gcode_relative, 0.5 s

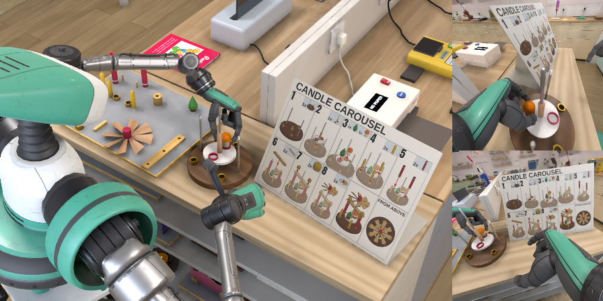R 423 -106 123, 18 65 -74, 97 -26 1, 51, tips 15 1 124, 15 92 126, 6 44 74, -10 40 66, -21 39 60. L 566 108 87, -36 -40 -84, -75 66 1, 18, tips 15 -24 124, 15 -69 126, 7 -45 62, -10 -42 56, -22 -42 51. Base. Camera -289 -935 1277, 47 57 -68, 77 -64 -1

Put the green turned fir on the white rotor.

T1 G91 G1 X0.0 Y0.0 Z0.0 A0.0 B0.0 C0.0 S51.1
T2 G91 G1 X0.1 Y0.1 Z0.4 A0.0 B0.0 C0.0 S32.7
T2 M100 (thumb) -0.1 6.8 0.0
T2 M100 (index) 0.0 -9.3 0.0
T2 M100 (middle) -1.0 1.1 11.3
T2 M100 (ring) 0.4 2.2 8.0
T2 M100 (little) -0.5 1.3 6.1
